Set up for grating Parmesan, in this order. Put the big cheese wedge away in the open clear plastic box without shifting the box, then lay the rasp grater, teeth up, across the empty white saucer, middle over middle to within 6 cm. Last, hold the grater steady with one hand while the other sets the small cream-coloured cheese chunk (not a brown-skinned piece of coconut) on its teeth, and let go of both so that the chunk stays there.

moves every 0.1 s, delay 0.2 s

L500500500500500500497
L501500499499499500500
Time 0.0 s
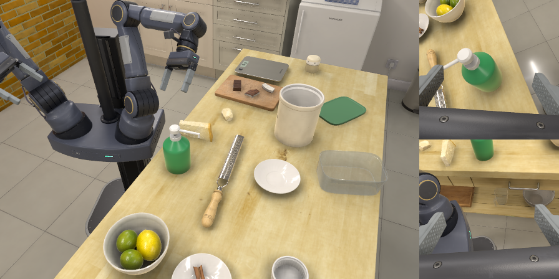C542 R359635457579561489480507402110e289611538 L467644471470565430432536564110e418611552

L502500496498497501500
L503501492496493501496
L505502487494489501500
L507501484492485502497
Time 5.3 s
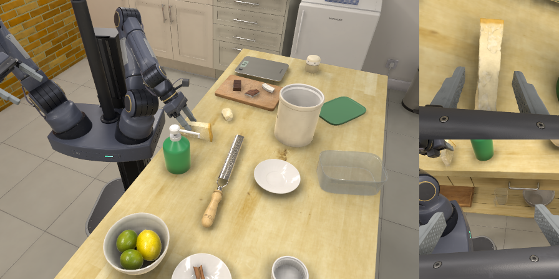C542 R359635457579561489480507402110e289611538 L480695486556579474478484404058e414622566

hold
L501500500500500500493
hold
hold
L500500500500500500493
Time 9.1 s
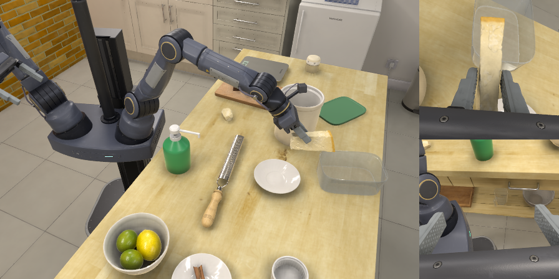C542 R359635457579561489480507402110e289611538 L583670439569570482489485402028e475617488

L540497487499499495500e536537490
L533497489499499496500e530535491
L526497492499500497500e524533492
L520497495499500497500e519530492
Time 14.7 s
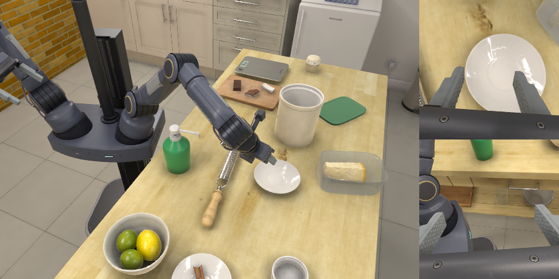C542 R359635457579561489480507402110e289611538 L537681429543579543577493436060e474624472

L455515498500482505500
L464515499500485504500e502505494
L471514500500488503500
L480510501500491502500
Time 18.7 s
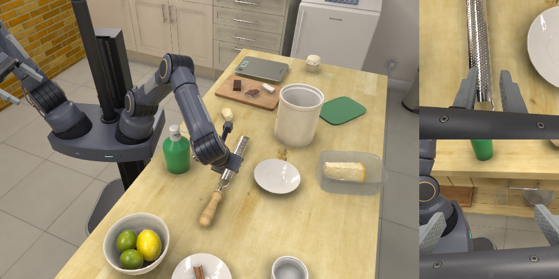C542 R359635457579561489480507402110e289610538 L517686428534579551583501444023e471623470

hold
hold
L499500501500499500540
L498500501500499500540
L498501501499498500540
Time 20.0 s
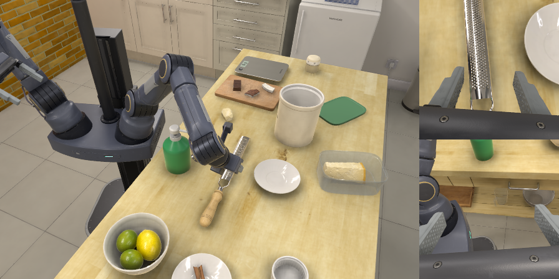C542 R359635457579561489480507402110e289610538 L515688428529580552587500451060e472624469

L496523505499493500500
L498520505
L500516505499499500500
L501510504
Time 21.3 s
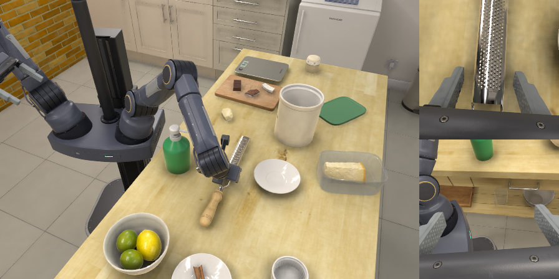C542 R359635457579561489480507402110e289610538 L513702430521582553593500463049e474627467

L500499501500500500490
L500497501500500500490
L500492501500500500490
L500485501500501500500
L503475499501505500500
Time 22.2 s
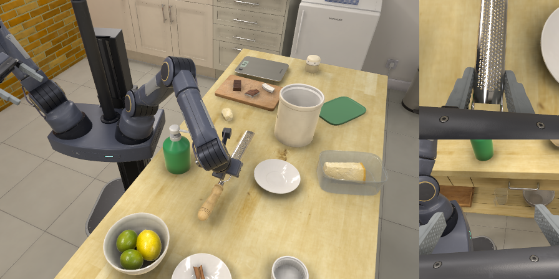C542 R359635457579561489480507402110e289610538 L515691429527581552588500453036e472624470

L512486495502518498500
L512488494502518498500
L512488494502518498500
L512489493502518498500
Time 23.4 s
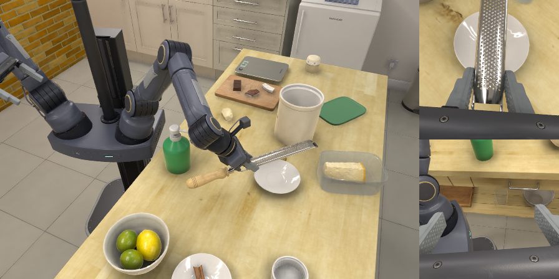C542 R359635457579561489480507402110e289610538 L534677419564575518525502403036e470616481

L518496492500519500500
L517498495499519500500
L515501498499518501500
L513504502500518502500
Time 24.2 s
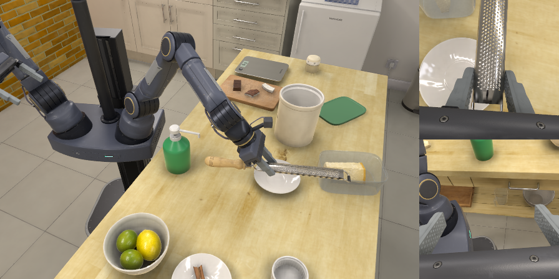C542 R359635457579561489480507402110e289610538 L548679416562576482470502405036e472613492

L502520525502516505500
L500519525502514504500
L499515520501511503500
L499511515501508502500
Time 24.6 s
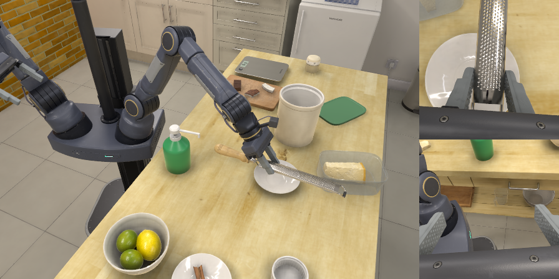C542 R359635457579561489480507402110e289610538 L550688425551580468446501416036e472612499

L499506510501505501500
L499502505
hold
hold
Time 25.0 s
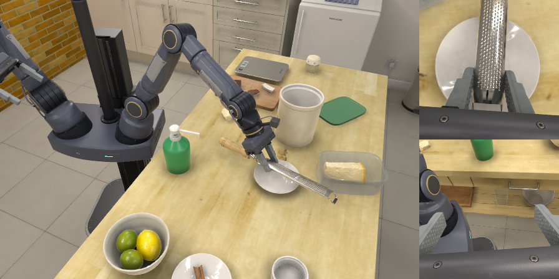C542 R359635457579561489480507402110e289610538 L549692430545582464438500422036e472612501

hold
L499502501
L499505501
L499508501
L499509501e506504501
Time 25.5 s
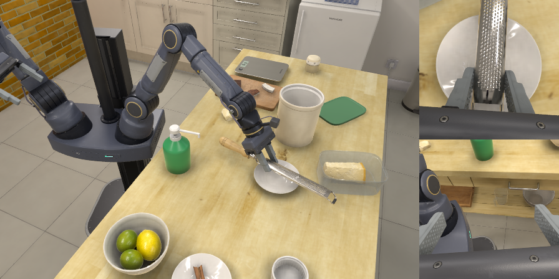C542 R359635457579561489480507402110e289610538 L549693430545582464438500422036e473612501

L499509501e507504502
L500506502e505503502
L499504501
L499502501500500501512
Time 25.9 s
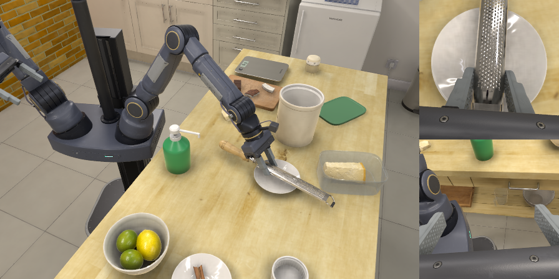C542 R359635457579561489480507402110e289610538 L550698430545582464438500422036e475613502

L499500501
hold
hold
hold
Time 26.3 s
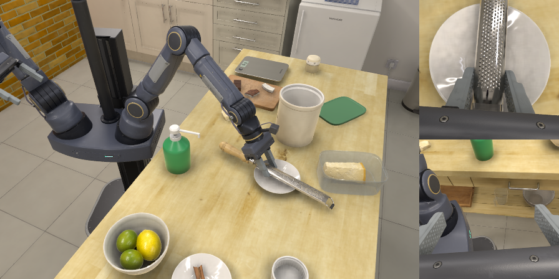C542 R359635457579561489480507402110e289611538 L549699430545582464438500422036e476614501

hold
R500500501500500500497 L499498501
R506500502500501498500 L498494501
R515501502499502496500 L497487502
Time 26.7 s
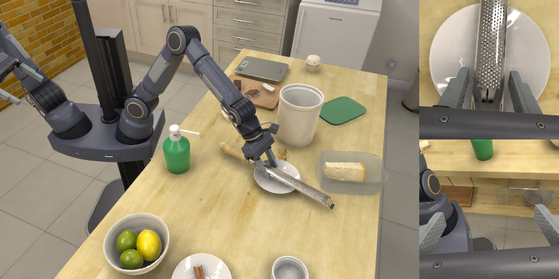C542 R359635457579561489480507402110e289610538 L549698430545582464438500422048e475614502

R528502503498504493496 L495476506500499499500
R541502505498505490497 L492467511500498499500
R550503506498506488500 L486469522499493500500
R554503505497507487497 L481477533499487500520
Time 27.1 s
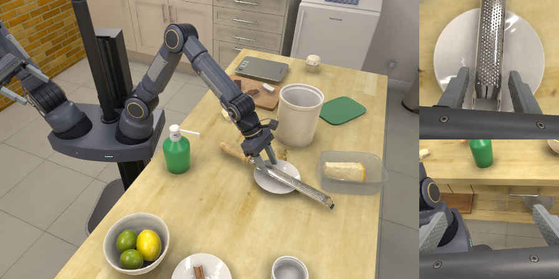C542 R368636458582555485477508403104e288611538 L548691432546582465439500421048e470610504

R555504505497507487500 L479486539500483499500
R555504505497507488497 L478493542500483499500
R556505505497507490500 L478497544500486499500
R554505505497506492497 L480499544500491499500
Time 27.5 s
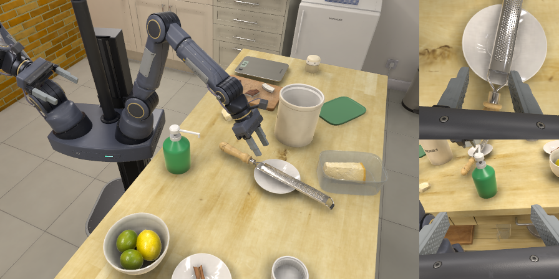C542 R392638460589538475469509405098e290609534 L540683446552581474455500411055e453603508

R543505505498505495500 L485500535499497499500
R531504504499504497497 L490501526500501499500e483497513
R526502503499503497500 L492501522500503499500e490499515
R525502503499503497497 L492501520500503500500e490500516
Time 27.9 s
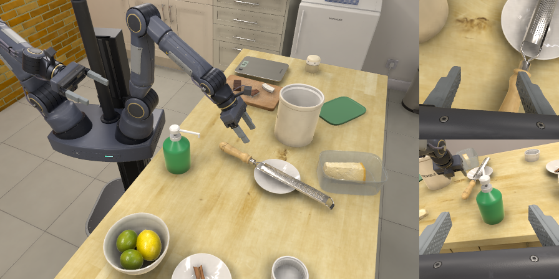C542 R412640462590529466462510408092e299605526 L532683462556580478465500406068e440600513

R524503502499503498500 L493501521500504500500e491501517
R524503502500502499497 L493501521500506499500e493501521
R524503502500502499500 L493501520500507499500e495502525
R524503503500502499497e532493507 L493501520500507499500e496504528
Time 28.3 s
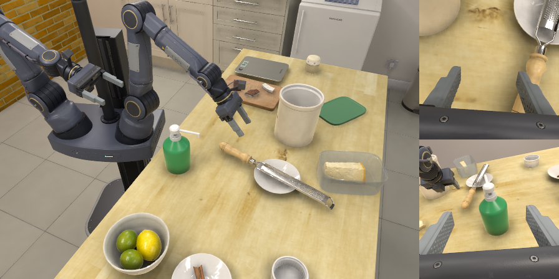C542 R423642463589526462459510410086e308602521 L529683471556579475459500409068e436600521

R530504503500503500500 L493502524500509499500e496508536
R541506504500504501497 L491502532500513499500e497515554
R550508504501504502500e564500522 L490504536499517499500e499526568
R554509505502504503497 L490506537499518499500e501537575
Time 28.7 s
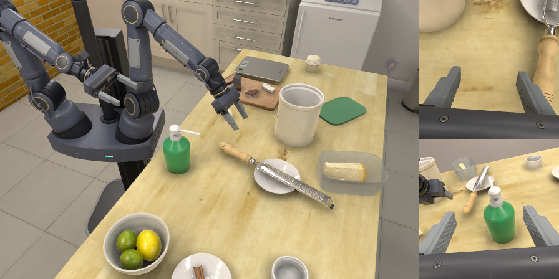C542 R436644464587526459455511411080e326599526 L526684480553578467447500415068e434604538

R553510505503504504500 L491506534499518499500e502546572
R553512504504504506497 L490505531499518499500e504555568
R552514502504504507500 L491505529499518499500e505561560
R550516501505504507497e541513475 L491505528500518500500e506562549
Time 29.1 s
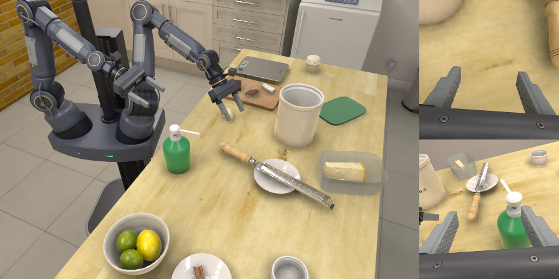C542 R460649466583533455449511414074e350602529 L522687496544576452426500433068e434624570

R549519500505503506500e540517470 L492505528500518500500
R548522497505503506497e542522469 L491504527499517499500
R546526495506503507500e544527466 L492503525499516499500
R544529493507502508497 L493503521500514500500
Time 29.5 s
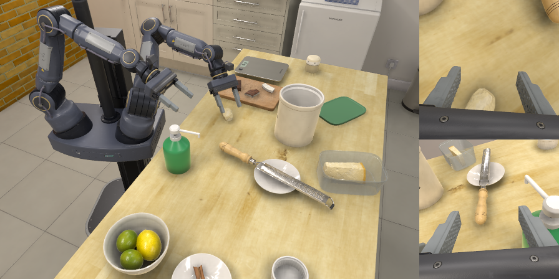C542 R482657468576544453444510418068e369609518 L518690508529575441411500455068e435648587

R541533491507502508500 L495502516500510500500e501510504
R534536489506501507497e538541470 L496500510500506500500e500503501
R527536489505501506500e532541474 L496499506500504500500e500502501
R518531487504501505497e525536482 L498499501
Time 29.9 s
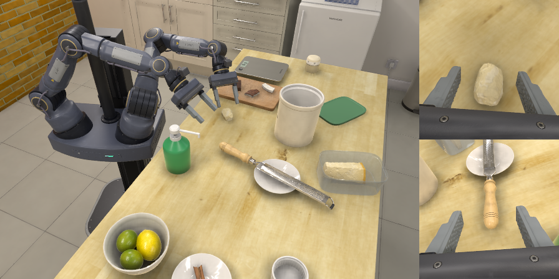C542 R502671465568558455440510421062e388625504 L516691516519574436404500472068e435655590

R514527490504500504500e520533486
R511523492503500503497e516530487
R507516493502500502500e511524490
R504510496
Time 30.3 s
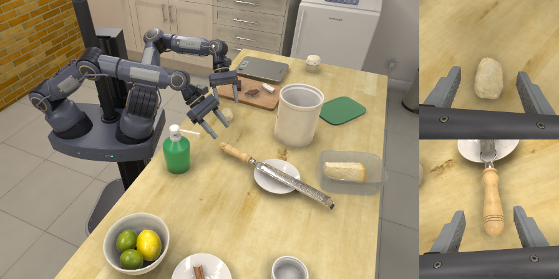C542 R510684461563566459438510422056e397640498 L515691517517574435403500475068e435655590

R501505498501500501500
R500501499
hold
R499499500500500499497
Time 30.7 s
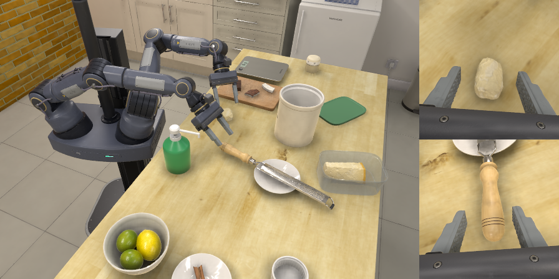C542 R512688460561568460438510422056e399644496 L515691517517574435403500475068e435655590

hold
hold
hold
hold
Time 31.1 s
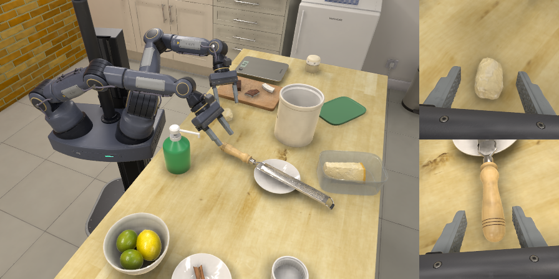C542 R512688460562568460438511422056e399644496 L515691517517574435403500475068e435655590

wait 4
R497499499 L498500499
L498500498
hold
hold
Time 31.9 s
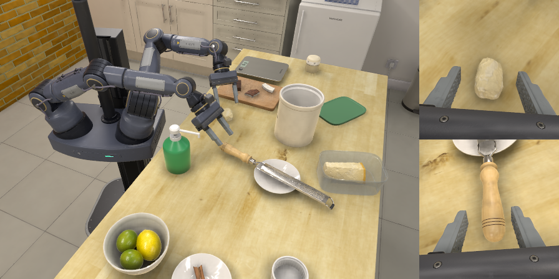C542 R512688459562568460438511422053e398644496 L515691517517574435403500475068e435655590

hold
R500504500 L499503499
R501508499 L499508497
R502515498 L499515496499501500500
R503519497 L499519495
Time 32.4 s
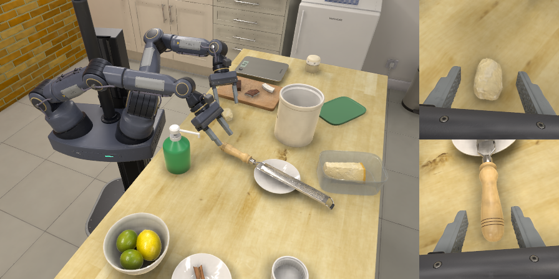C542 R512689459562568460438511422053e399645496 L515692516517574435403500475068e435656590

R503518497500499500500 L500518495
R502514497 L499515495499501499500
R501509498 L499510497
R500506499 L499505498500500500500
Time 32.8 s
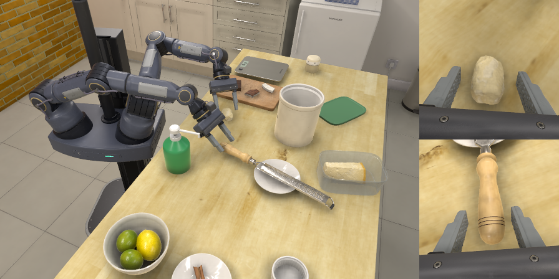C542 R514697458562568460438511422053e401649495 L515700514516573434403500476068e437660591

L499502499
hold
R499499500
R499499500500500500497 L499499500500500500497
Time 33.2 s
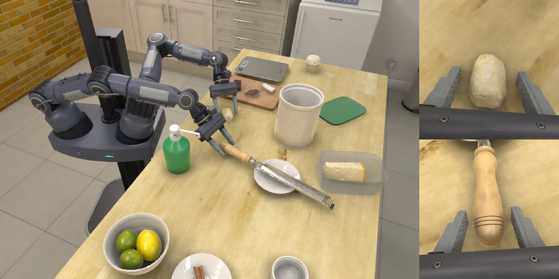C542 R515699458562568460438511422053e401650495 L515703514516573434403500476068e437661591

L499499500500500500496
hold
hold
R499499500500500500497 L499499499500500500497
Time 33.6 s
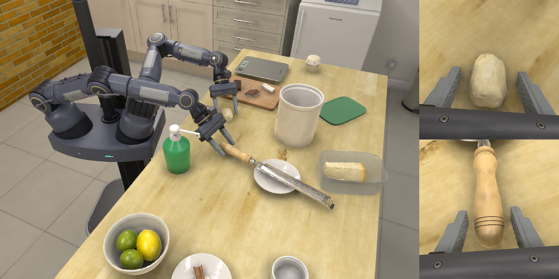C542 R515699458562568460438511422050e402650495 L515703514516573434403500476064e437661591

hold
R498500500500500500497 L499499500500500500497
hold
R498499499500500500497 L499499500500500500497
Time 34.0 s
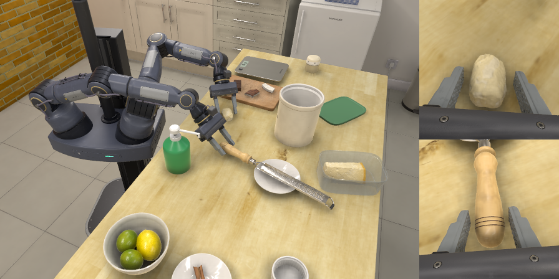C542 R515699458562568460438510422044e402650495 L515703514516573434403500476058e437661591

hold
R499499500500500500497 L499500499500500500497
hold
R499500500500500500497 L499499500500500499497
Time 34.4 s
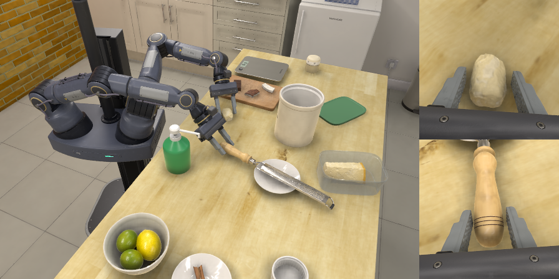C542 R515699458562568460438510422038e402650495 L516703514516573434403499476052e437661591

L499499500
R499499500500500499497 L499499499500500500497
R499499500
L499499500500500500497
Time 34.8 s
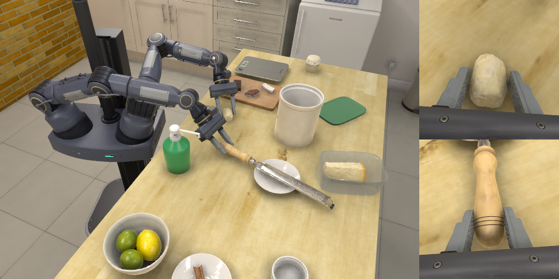C542 R515699458562568460438510422034e402650495 L516703514516573434403500476046e437661591

hold
L499499500500500500497
hold
hold
L499493500
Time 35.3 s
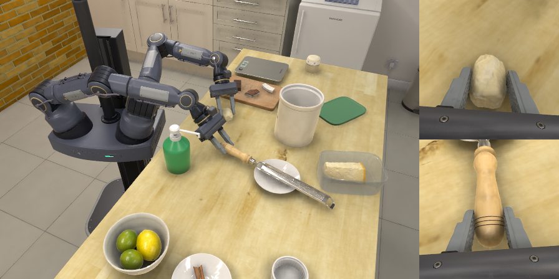C542 R515699458562568460438511422034e401650495 L516703514516573434403500476043e437661591

L499484498
L502473492
L506467484500499500500e512476490
L513473469500498500500
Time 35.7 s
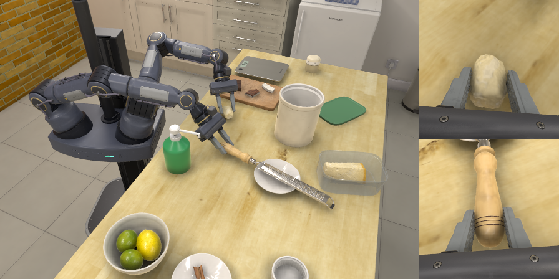C542 R515699458562568460438510422034e401650495 L516696513516573434403500476043e438658590

L519483456500498500500
L522490450500498500500e544485481
L522492449500497499500e545490479
R498499500 L522493449499496499500
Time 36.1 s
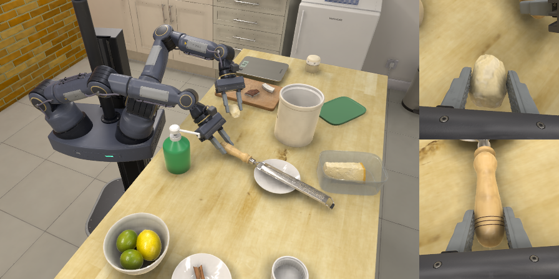C542 R515699458562568460438511422034e402650495 L524688496517574434404499474043e452648583

L522495450499496499500
L522496449500496500500
L522497450500495500500
L522498450500493499500
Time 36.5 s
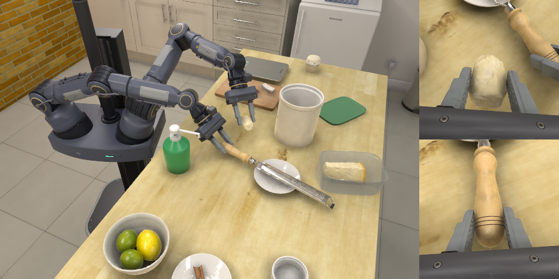C542 R515699458562568460438511422034e401650495 L534686474521573435405499468043e470641571

L521499450500492499500e525477453
L522500449500492499500e523478449
L522501450499491499500e522483447
L521502452499491500500e519487448
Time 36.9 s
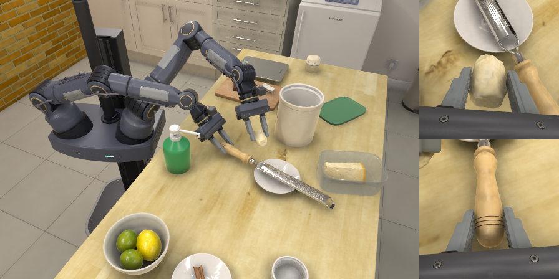C542 R515699458562568460438511422034e401650495 L544686452528574438409500459043e482631551

L519502457500492500500e516492451
L516502462500492499500e513497457
L514502469500493499500e511500464
L511501476500494499500e510502471
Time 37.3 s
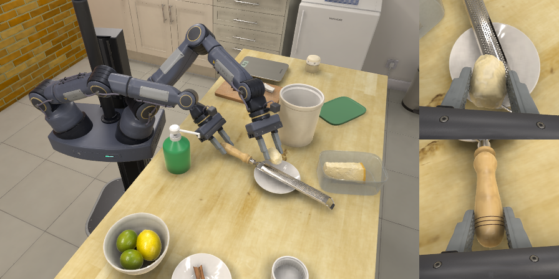C542 R515699458562568460438511422034e401650495 L553687432535573442415499448043e489628530

L508501482500495500500e508504479
L505501488500497500500e506505485
L503501493
hold
